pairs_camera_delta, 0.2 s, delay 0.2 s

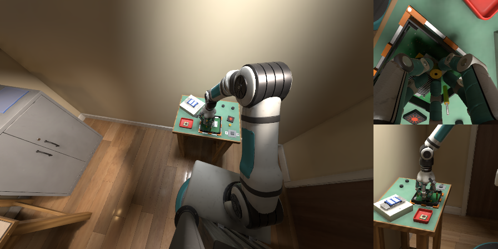R 146 -33 924, 0 51 86, 43 -78 46, 24, tips 0 -20 147, 19 -6 146, 11 16 147, -12 16 147, -19 -6 146. Camera 834, 0 -51 -86

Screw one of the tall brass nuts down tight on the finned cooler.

position x=-1 y=+0 z=+0 rotation rx=-0.1 ry=-25.4 rz=-42.3 thumb thumb_x=+0 thumb_y=+1 thumb_z=-1 index index_x=+0 index_y=+0 index_z=+0 middle middle_x=+0 middle_y=+0 middle_z=+0 ring ring_x=+0 ring_y=+0 ring_z=+0 little little_x=+0 little_y=+0 little_z=+0
